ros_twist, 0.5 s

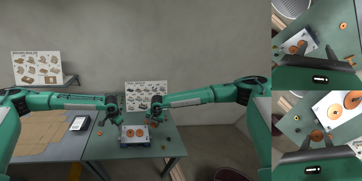R 517 -130 149, 0 -2 -100, 39 92 -1, 46. L 495 126 168, 1 0 -100, 65 76 0, 66. Base. Camera 144 0 719, 81 -1 -59, -1 -100 0

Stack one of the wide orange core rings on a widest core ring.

right_twist: {linear: {x: -0.038, y: 0.183, z: -0.018}, angular: {x: 0.00, y: 0.00, z: 0.00}}
right_gripper: {position: 0.036}
left_twist: {linear: {x: -0.002, y: 0.272, z: -0.018}, angular: {x: 0.00, y: 0.00, z: 0.00}}
left_gripper: {position: 0.066}
cmd_vel: {linear: {x: 0.000, y: 0.000}, angular: {z: 0.000}}
